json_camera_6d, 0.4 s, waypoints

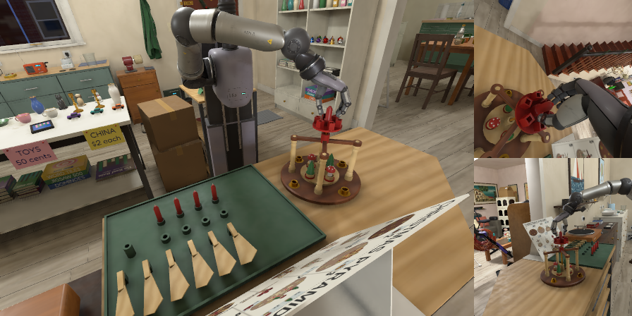R 256 -130 617, 12 82 56, 95 6 -30, 31, tips 12 17 105, 18 61 106, 3 60 105, -11 60 102. Base. Camera 485, -7 -84 -54
{"arm": {"position": [0.256, -0.130, 0.617], "rotation": [0.280, -0.565, 0.776, 0.953, 0.064, -0.297], "gripper": 0.031, "thumb": [0.012, 0.017, 0.105], "index": [0.018, 0.061, 0.106], "middle": [0.003, 0.060, 0.105], "ring": [-0.011, 0.060, 0.102]}, "base": [0.000, 0.000, 0.000]}

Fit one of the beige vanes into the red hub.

{"arm": {"position": [0.255, -0.140, 0.611], "rotation": [0.280, -0.565, 0.776, 0.953, 0.064, -0.297], "gripper": 0.032, "thumb": [0.013, 0.017, 0.105], "index": [0.018, 0.061, 0.106], "middle": [0.003, 0.061, 0.105], "ring": [-0.011, 0.061, 0.102]}, "base": [0.000, 0.000, 0.000]}
